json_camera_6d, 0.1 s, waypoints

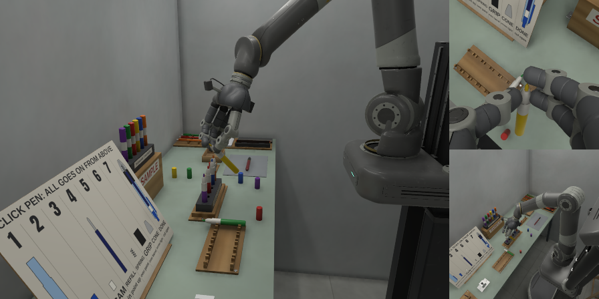R -23 -14 954, -36 93 -2, -47 -16 87, 7, tips 0 -14 175, 30 8 175, 0 16 178, -30 98 175. Base. Camera 522, -1 -95 -32
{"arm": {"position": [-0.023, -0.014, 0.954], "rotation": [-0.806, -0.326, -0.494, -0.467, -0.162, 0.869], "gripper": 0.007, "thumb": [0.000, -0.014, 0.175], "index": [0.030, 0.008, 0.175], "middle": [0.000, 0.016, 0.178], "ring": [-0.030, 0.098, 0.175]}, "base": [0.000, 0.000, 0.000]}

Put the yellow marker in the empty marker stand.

{"arm": {"position": [-0.015, -0.032, 0.975], "rotation": [-0.676, -0.455, -0.580, -0.599, -0.119, 0.792], "gripper": 0.000, "thumb": [0.000, -0.008, 0.173], "index": [0.030, 0.008, 0.176], "middle": [0.000, 0.004, 0.174], "ring": [-0.030, 0.097, 0.176]}, "base": [0.000, 0.000, 0.000]}
